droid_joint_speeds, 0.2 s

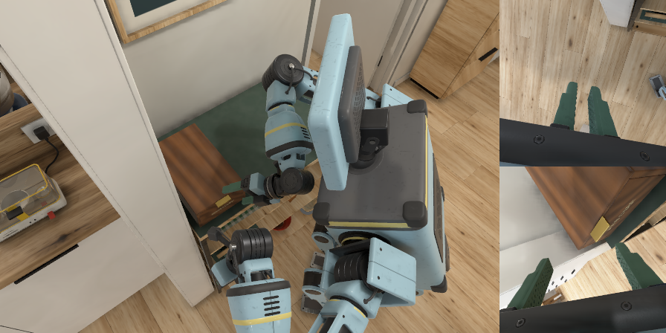R joints 144 -3 -97 118 -120 94 21, 430 90 1016, 79 9 -61, -60 -16 -79, 80. L joints 147 73 -89 136 96 -105 22, 385 338 1040, 28 18 -94, -59 -75 -32, 16. Torso joints 365. Base. Camera 270 528 1918, 14 -51 -85, -96 -27 0

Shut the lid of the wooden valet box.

[0.01, -0.01, 0.02, -0.01, 0.02, 0.01, -0.01, 0.28, 0.00, 0.00, 0.00, 0.00, 0.00, 0.00, 0.00, 0.86, 0.000, 0.000, 0.000, 0.00]
